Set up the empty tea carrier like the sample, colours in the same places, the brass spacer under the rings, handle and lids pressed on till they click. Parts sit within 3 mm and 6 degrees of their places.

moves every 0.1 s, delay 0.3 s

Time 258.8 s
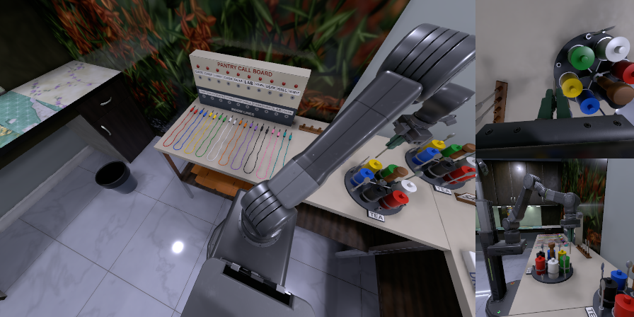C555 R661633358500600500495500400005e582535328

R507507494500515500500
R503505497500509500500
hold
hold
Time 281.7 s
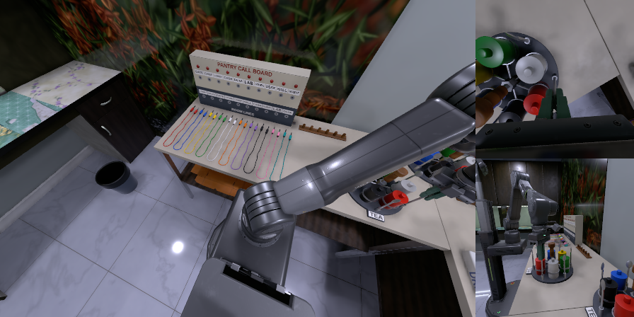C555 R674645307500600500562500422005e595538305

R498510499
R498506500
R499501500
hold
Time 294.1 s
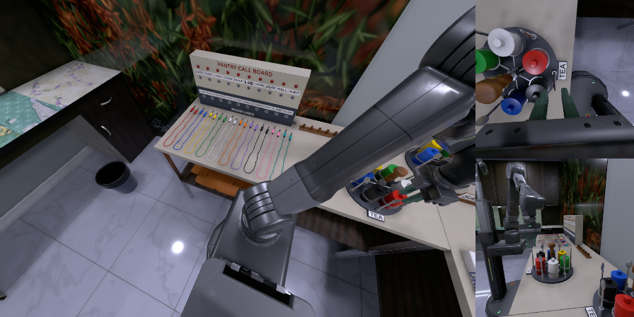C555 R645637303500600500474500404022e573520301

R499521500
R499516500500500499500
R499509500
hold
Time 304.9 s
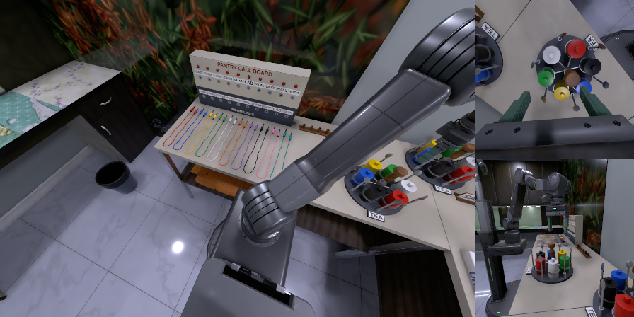C555 R664614334502600498414501449097e578526314

R491492500501496500500
R496497500
hold
hold
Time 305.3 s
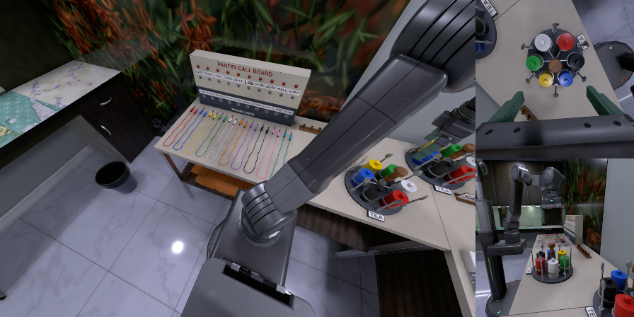C555 R653605334501600500426500433110e567518311

hold
hold
hold
hold
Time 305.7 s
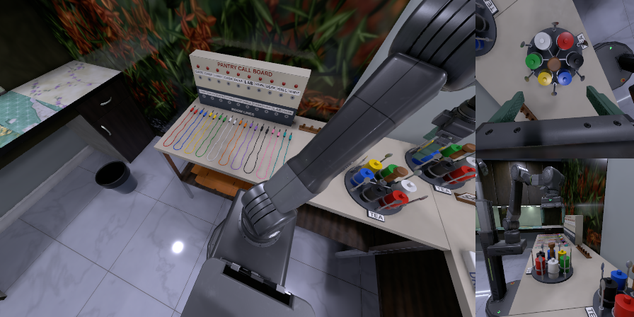C555 R652604334500600500426501432110e566518310

hold
hold
hold
hold
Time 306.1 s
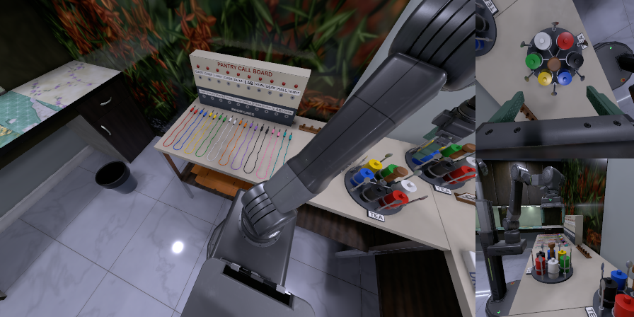C555 R652604334500600500426501432110e566518310

done
